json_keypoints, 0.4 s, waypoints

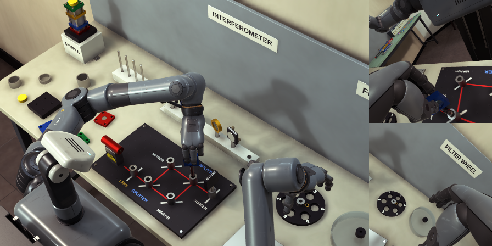R 479 -372 1179, 0 0 -100, 100 0 0, 96, tips 17 -13 122, 29 106 123, 6 107 125, -18 107 121. L 484 33 1004, -3 -2 -100, 70 71 -3, 6, tips 16 -35 123, 24 -57 125, 6 -57 124, -13 -42 57. Base. Camera -306 -864 2424, 45 52 -73, 70 -71 -8
{"right": {"points": [479.0, -372.0, 1298.7, 420.9, -372.0, 1178.7, 536.9, -372.0, 1178.7], "thumb": [16.8, -12.7, 121.9], "index": [29.1, 106.0, 123.5], "middle": [5.6, 107.0, 124.6], "ring": [-18.0, 106.8, 121.1]}, "left": {"points": [487.7, 34.6, 1124.3, 493.2, 41.8, 1003.9, 475.3, 23.6, 1004.7], "thumb": [16.4, -34.9, 123.1], "index": [24.3, -56.7, 125.0], "middle": [5.6, -57.1, 124.5], "ring": [-13.5, -42.1, 57.2]}, "base": [0.0, 0.0, 0.000]}

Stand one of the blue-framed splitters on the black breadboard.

{"right": {"points": [479.0, -372.2, 1298.6, 420.9, -372.1, 1178.7, 536.9, -372.1, 1178.6]}, "left": {"points": [488.9, 34.2, 1114.3, 491.9, 39.6, 994.0, 477.9, 25.2, 994.7], "thumb": [21.5, -68.9, 105.8], "index": [22.3, -37.3, 115.9], "middle": [5.6, -40.1, 115.4], "ring": [-13.3, -41.3, 57.9]}}
